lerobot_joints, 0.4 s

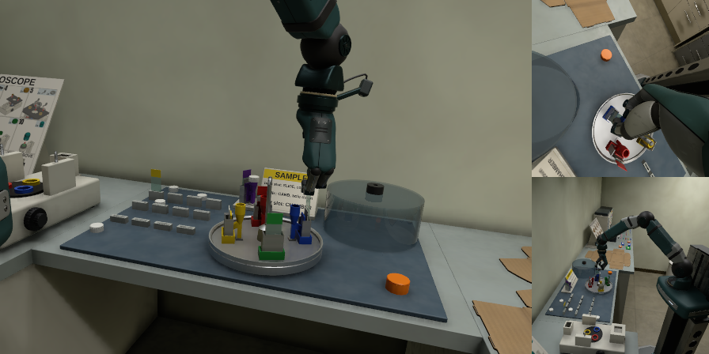R joints 49 45 85 54 134, 452 -430 127, 57 1 -82, -82 6 -57, 0, tips 18 47 117, 20 42 64, 5 45 116. Torso joints 728. Base. Camera -186 -270 313, 96 -12 -26, -10 -99 7
{"j1.pos": 49.0, "j2.pos": 45.2, "j3.pos": 84.8, "j4.pos": 53.6, "j5.pos": 133.6, "grip.pos": 0, "thumb_x.pos": 18.4, "thumb_y.pos": 46.9, "thumb_z.pos": 116.7, "index_x.pos": 20.4, "index_y.pos": 42.0, "index_z.pos": 63.9, "middle_x.pos": 4.9, "middle_y.pos": 44.6, "middle_z.pos": 116.3, "t1.pos": 727.6, "forward.pos": 0.0, "left.pos": 0.0, "turn_left.pos": 0.0}

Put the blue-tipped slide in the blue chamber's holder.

{"j1.pos": 49.4, "j2.pos": 46.7, "j3.pos": 85.2, "j4.pos": 51.8, "j5.pos": 133.2, "grip.pos": 0, "thumb_x.pos": 16.7, "thumb_y.pos": 46.1, "thumb_z.pos": 117.0, "index_x.pos": 20.4, "index_y.pos": 41.9, "index_z.pos": 64.0, "middle_x.pos": 4.9, "middle_y.pos": 45.3, "middle_z.pos": 116.8, "t1.pos": 727.6, "forward.pos": 0.0, "left.pos": 0.0, "turn_left.pos": 0.0}
